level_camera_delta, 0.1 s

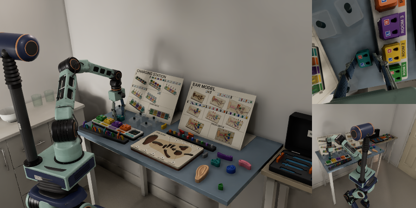R -291 902 1918, 0 100 0, -64 0 -77, 62. Base. Camera 935, -2 40 92, 100 5 0

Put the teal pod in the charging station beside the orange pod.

R500500500500499500460
